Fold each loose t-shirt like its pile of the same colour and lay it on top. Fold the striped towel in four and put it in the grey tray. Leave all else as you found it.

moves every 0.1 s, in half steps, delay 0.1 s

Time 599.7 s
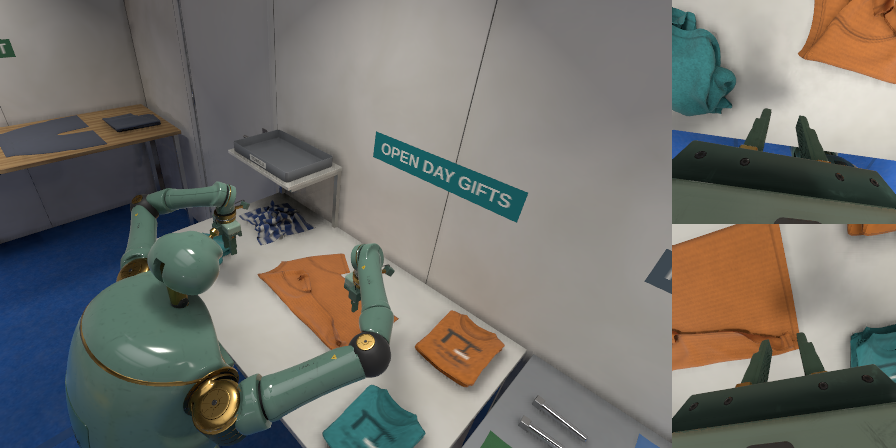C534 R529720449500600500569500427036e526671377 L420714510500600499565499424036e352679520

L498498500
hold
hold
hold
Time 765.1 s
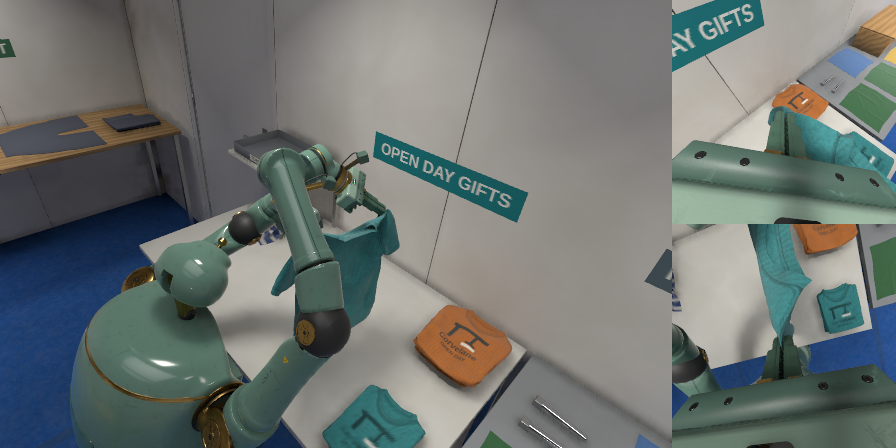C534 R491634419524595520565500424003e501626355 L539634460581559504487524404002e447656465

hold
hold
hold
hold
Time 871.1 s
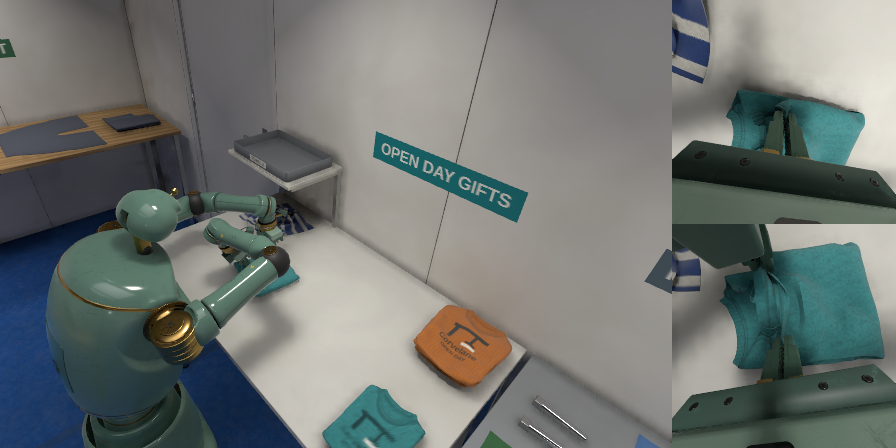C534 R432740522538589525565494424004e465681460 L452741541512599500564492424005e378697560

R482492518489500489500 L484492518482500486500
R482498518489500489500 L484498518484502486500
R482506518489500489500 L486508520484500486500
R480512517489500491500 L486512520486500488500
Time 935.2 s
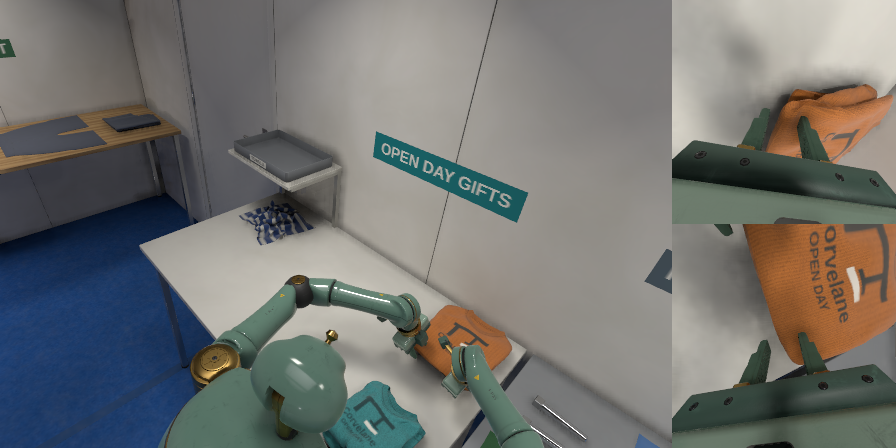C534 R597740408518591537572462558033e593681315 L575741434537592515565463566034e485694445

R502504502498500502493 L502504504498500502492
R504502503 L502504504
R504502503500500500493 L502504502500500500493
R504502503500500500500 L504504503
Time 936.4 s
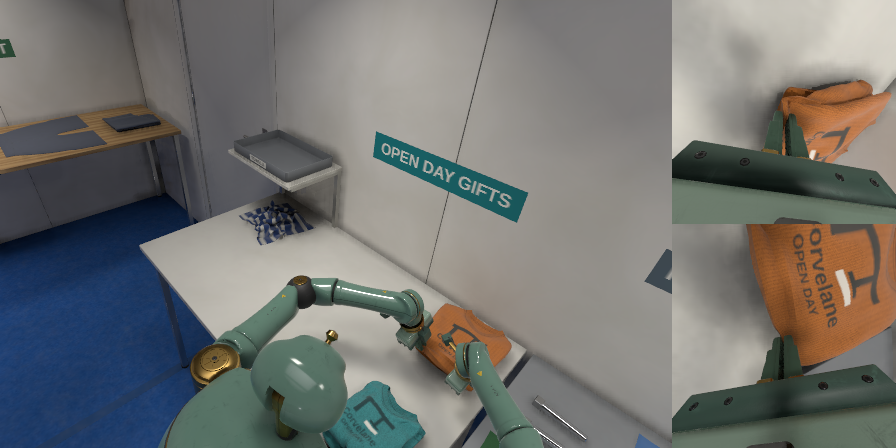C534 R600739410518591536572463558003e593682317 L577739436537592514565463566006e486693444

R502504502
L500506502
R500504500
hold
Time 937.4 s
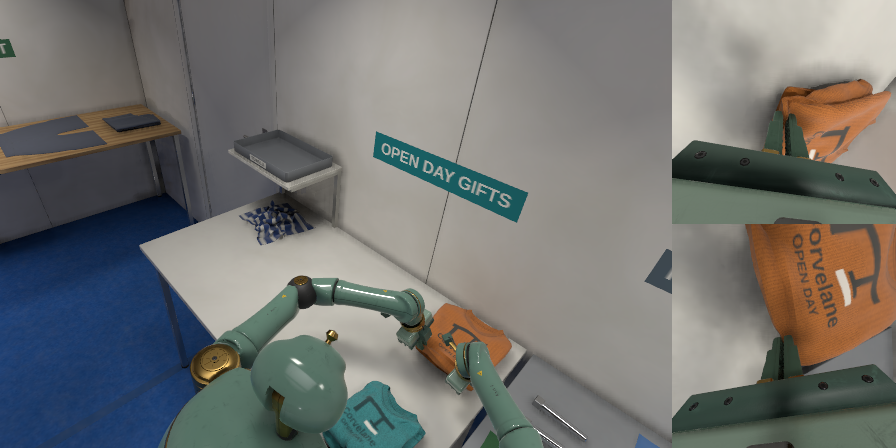C534 R600739410518591536572463558003e592682318 L578739437537592514565463566005e487693443

R498472500 L500476500
R496466500 L498472498
R496468499 L498470496
R496468499 L498468496
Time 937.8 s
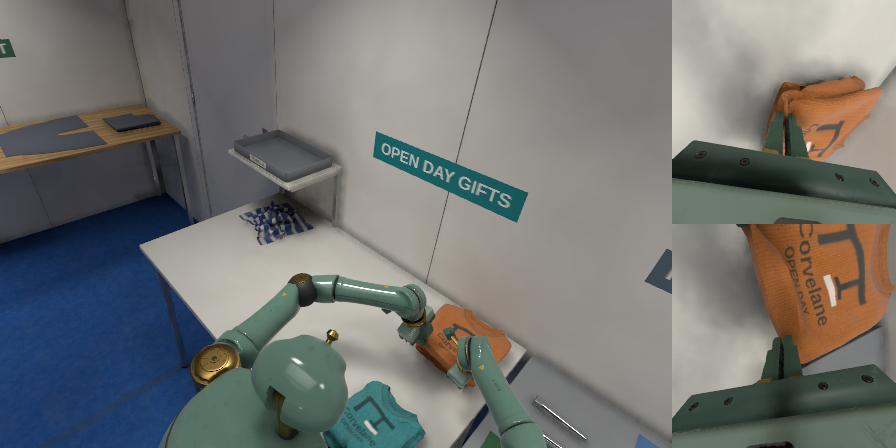C534 R600733410518591536573463557003e592679318 L578734437537592514565464566005e487691443

R496470499 L498470496
R496474499 L496476497
R496482497 L496482497
hold
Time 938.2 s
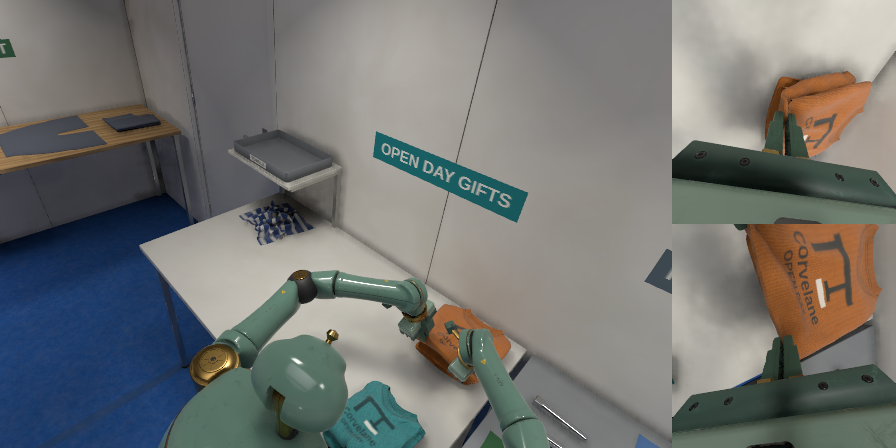C534 R599728410518591536573463557003e591676317 L577729436537592514565464566005e487688443

L500496498
hold
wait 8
R500498498
R501498496 L501498496 B500502500
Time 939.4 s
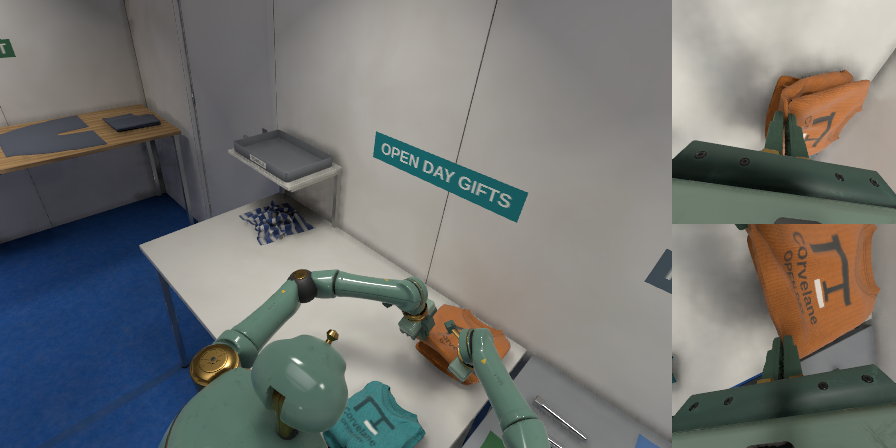C534 R599727410518591536573463557003e591675317 L577728436537592514565464566005e487687443

R503498494 L503498494 B500503500
R505498493 L503498492 B500504500
R507498491 L507498489 B500506500
R509498489 L508498487 B500507500
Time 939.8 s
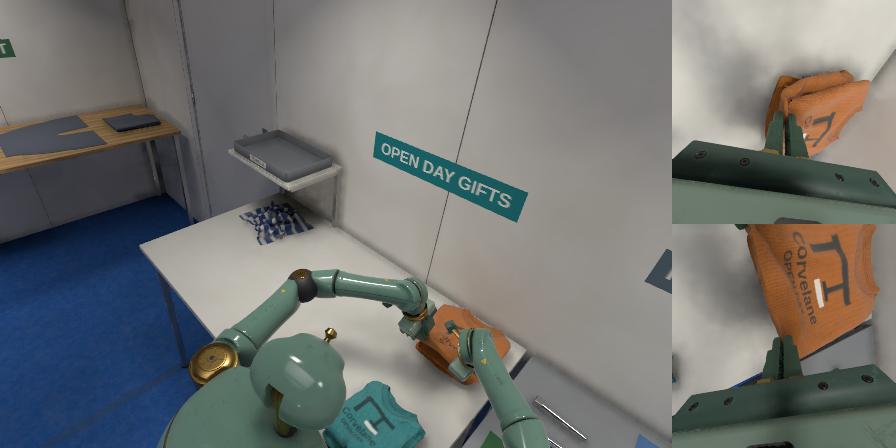C534 R599727410518591536573463557003e591675317 L577728436537592514565464566005e487687443

R508498487 L508500487 B500508500
R510498485 L510498485 B500509500
R512498482 L512498484 B500510500
R514498480 L514498482 B500511500
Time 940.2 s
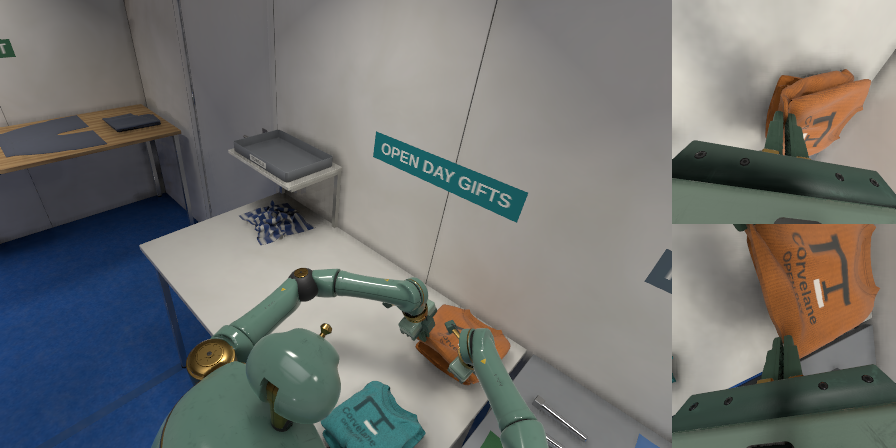C534 R599727410518591536573463557003e590675317 L577728436537592514565464566005e487687444

R516500480 L514498480 B500512500
R516500480 L515498478 B500513500
R515498478 L515498478 B500514500
R517498476 L517498476500500500500 B500515500
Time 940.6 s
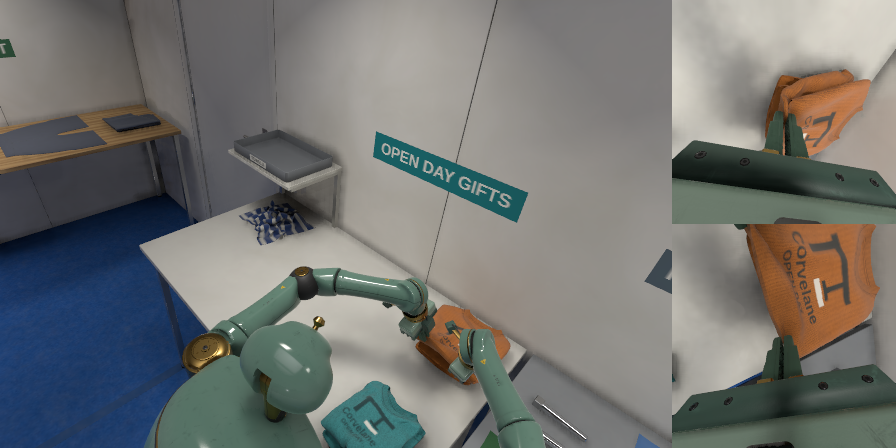C534 R599728410518591536573463557003e588676317 L577728436537592514565464566005e488686445

R519498475 L519498477 B500515500
R519498475 L521498475 B500516500
R519498473 L521498473 B500517500
R519498473 L519498473 B500517500
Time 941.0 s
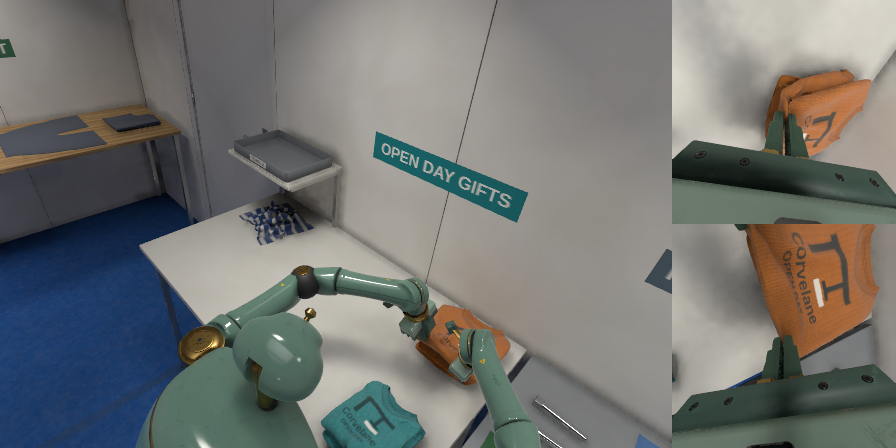C534 R599727410518591536573463557003e586676317 L578728436536592514565464566005e488686446

R521498473 L519498473 B500517500
R523500473 L521498471 B500517500
R521500473 L521498471 B500517500
R521498471 L521500473 B500517501
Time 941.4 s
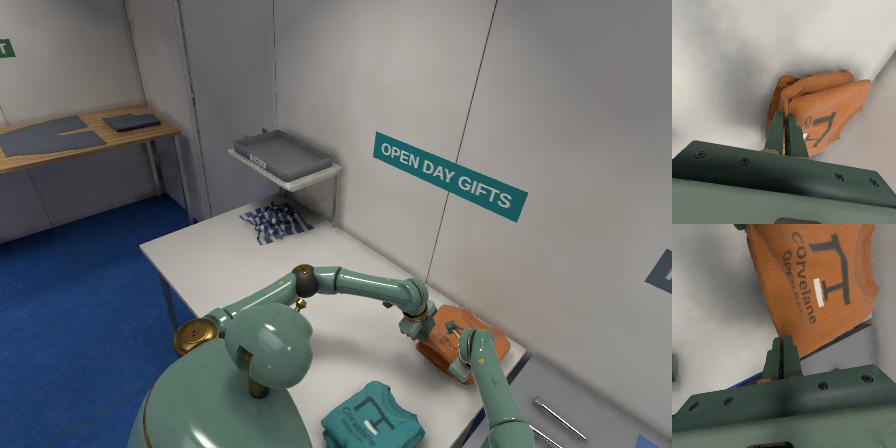C534 R599727410518591536573463557003e582676317 L577728436536592514565464566005e488686447

R521498471 L521500473 B500517501
R521498473 L521498473 B500517500
R521498473 L521498473 B500517500
R519498473 L519498473 B500516500
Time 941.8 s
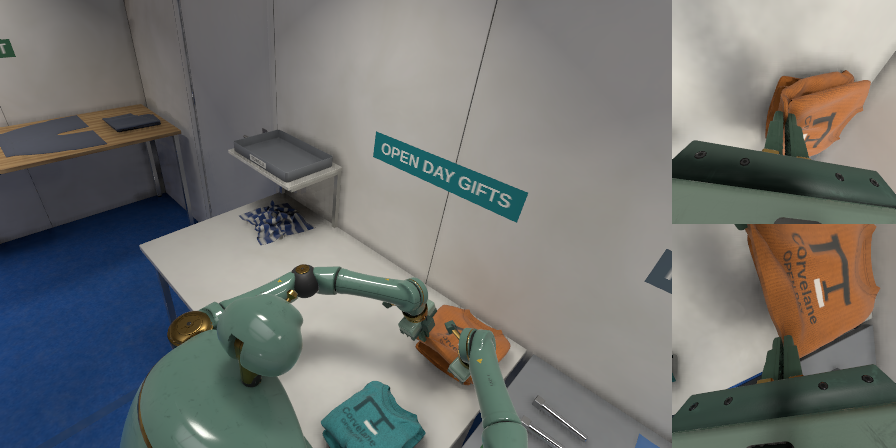C534 R599727410518591536573463558003e579677318 L577728436536592514565464566005e488686447

R517500476 L517498474 B500516500
R519500475 L519498475500500500500 B500515500
R517498478 L517498478 B500514500
R517498478 L515498478 B500514500
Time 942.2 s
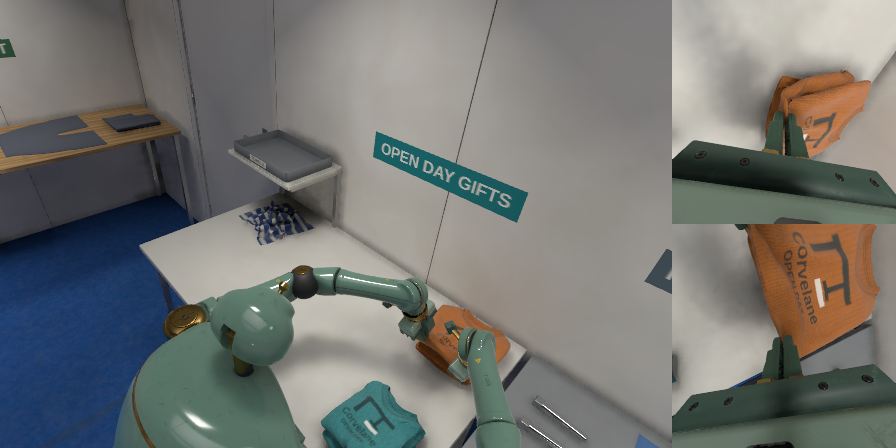C534 R599727410518591536573463558003e575677318 L577728436536592514565464567005e488686445

R516498480 L515498478 B500513500
R514498482 L514500482 B500512500
R514498482 L514500482 B500511500
R512498482 L512498482 B500510500
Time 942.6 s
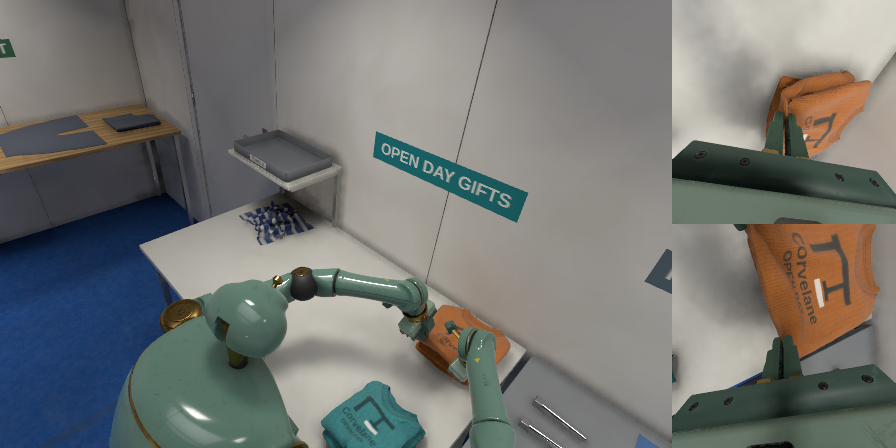C534 R599727410518591536573463557003e571678319 L577728436536592514565464567005e487686444

R510498485 L510498485 B500509500
R508498487 L508498487 B500508500
R507500489 L507500489 B500507500
R505500491 L505498491 B500506500
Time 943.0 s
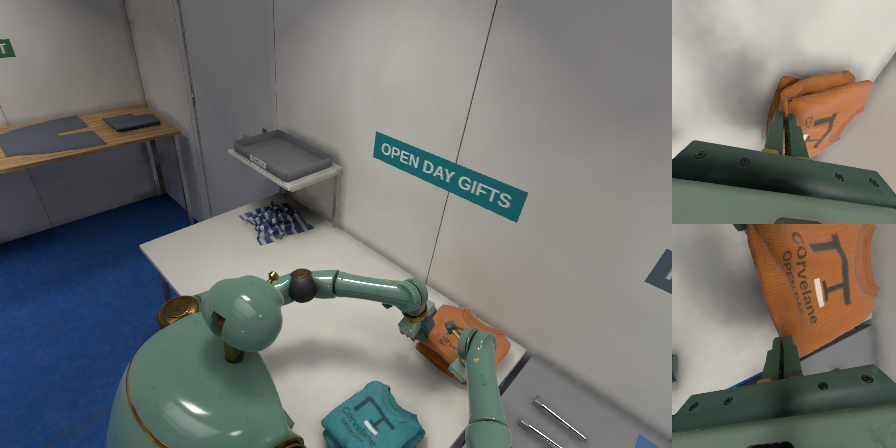C534 R599727410518591536573463557003e569678320 L577728436537592515565464566005e487686442

R503498494 L503498492 B500504500
R501498496 B500503500
R501498496 L501498496
hold
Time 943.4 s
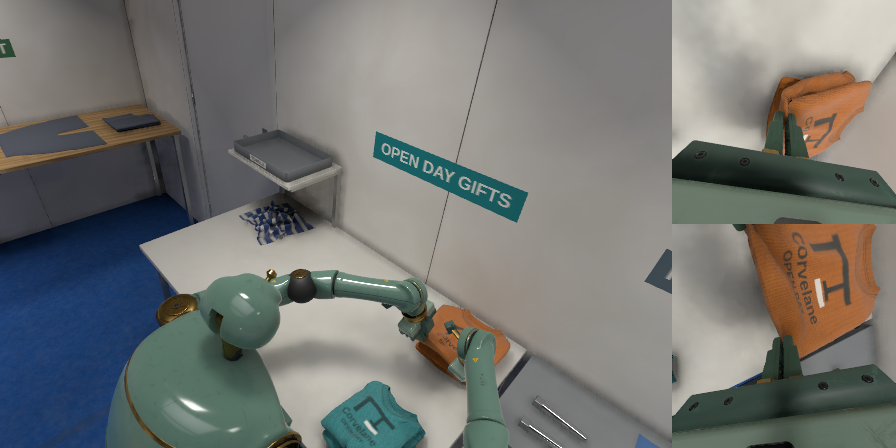C534 R599727410518591536573463557003e568678320 L577728436537592515565463566005e486686441

hold
hold
hold
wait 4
R494486497500502500500 L496486499500506500500
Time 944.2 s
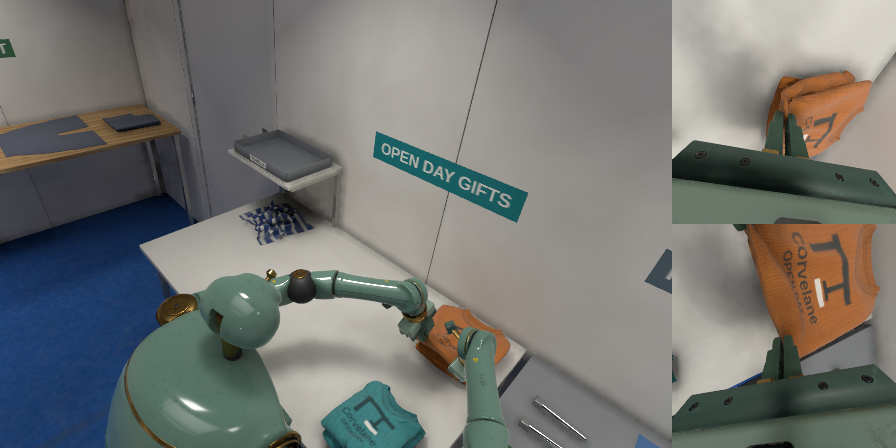C534 R599727410518591536573463557003e568679320 L577728436537592515565463566005e486685441

R487474496500506500500 L492472499502512500500
R479462495500508500500 L486458502502516500500
R473454495500510500500 L484454504502520500500
R469454496500512500500 L485454508502524500500
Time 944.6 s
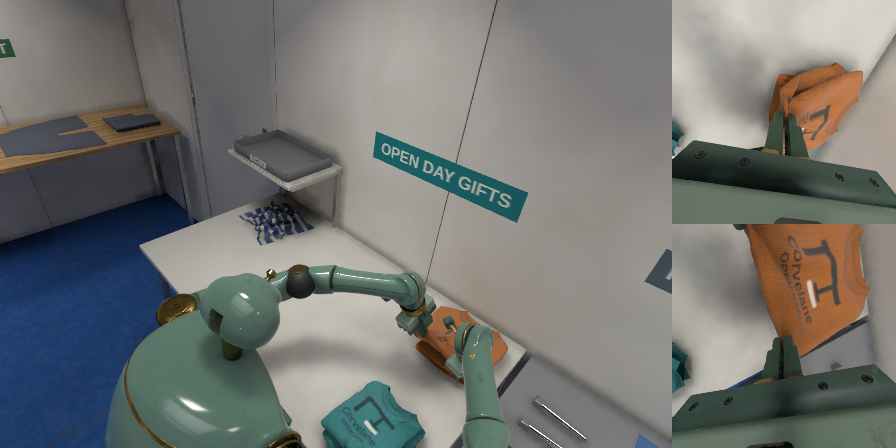C534 R596722409520591536575463554003e567676319 L576722436538592512571463560005e485683444

R466460498500514500500 L483460510502528502500
R464466500502520502500 L483466512502528504500
R460472503502526504500 L484472516502528504500
R458474505503526506500 L484474518500528504500
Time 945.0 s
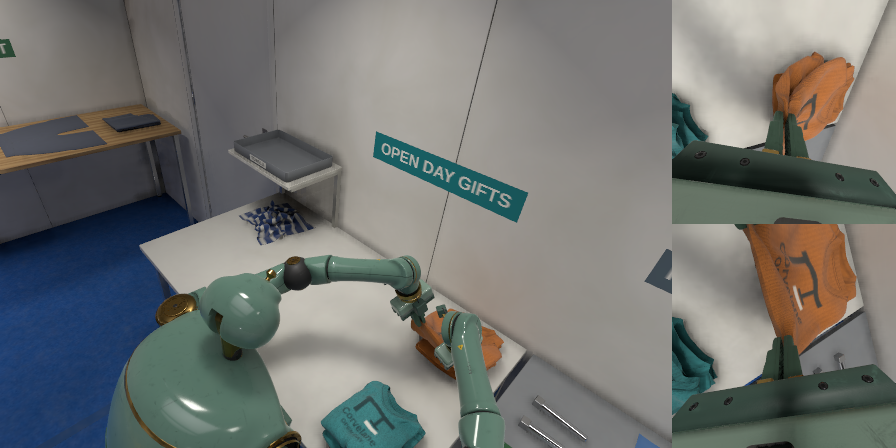C534 R589714409524591534582463543003e566671318 L572714438538592506582463544005e483680448

R457476509503526506500 L484478520501528506500
R453480512501528506500 L485482524503526506500
R452484516501526506500 L485484524502526504500
R452486518503524506500 L485488526500526504500
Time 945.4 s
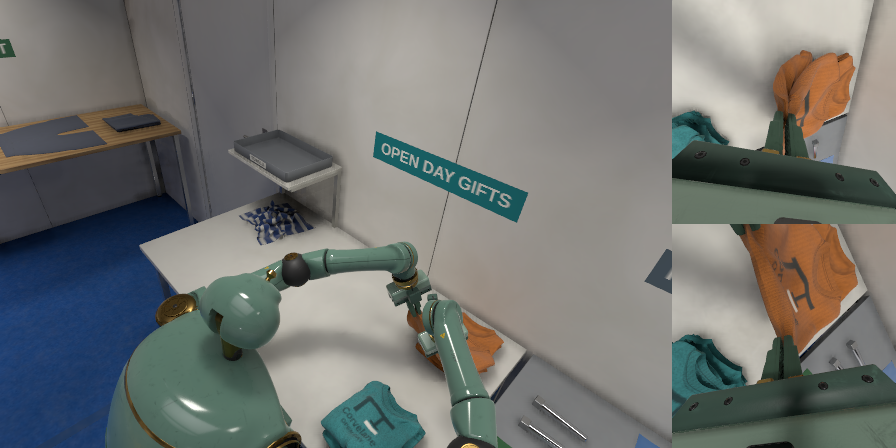C534 R580710411526592530591466525003e565667321 L569710443535594499590466526005e481679451

R456490518502524504500 L487490524500524504500
R464494515502518504500 L488494520502518504500
R471496512502512504500 L492496517502514504500
R483498506500508502500 L495498509
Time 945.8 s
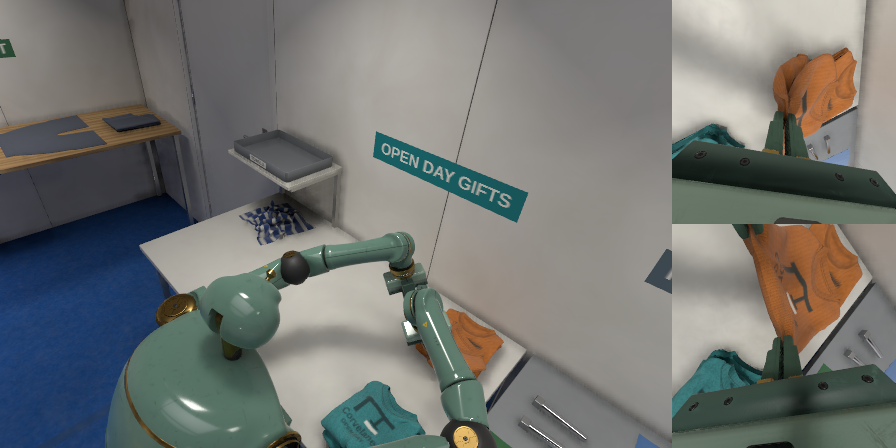C534 R571708415528592527594468511003e563664327 L567708448532595495594469511005e480679452

L498500500500502500500
hold
hold
hold
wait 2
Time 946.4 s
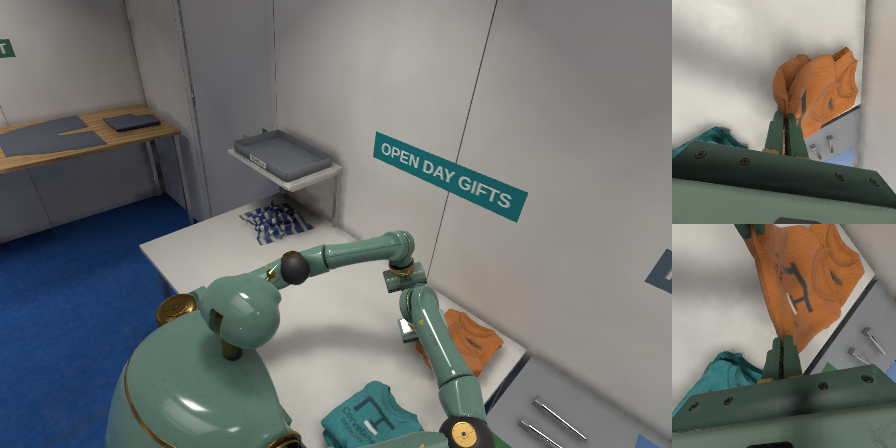C534 R570708415528592526595469509003e563664329 L567709449532595494595469509005e481678452

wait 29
R489498505502506502500 L495498505502506500500
R475498511504512501500 L491498509502512502500
R462500517504516501500 L486498514502518504500
R454500522504520503500 L482500516504522503500
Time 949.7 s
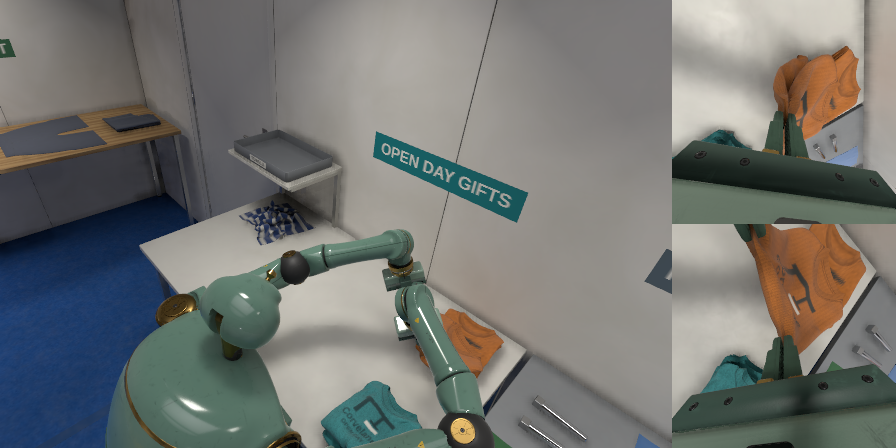C534 R567708417529592526595469503003e563664330 L566709450530595493595470503005e480679452

R449500526507526505500 L480502521507526505500
R445502529507528505500 L479502523507528505500
R443504527507528505500 L478502521507528505500
R443504527509528505500 L477504523507528505500
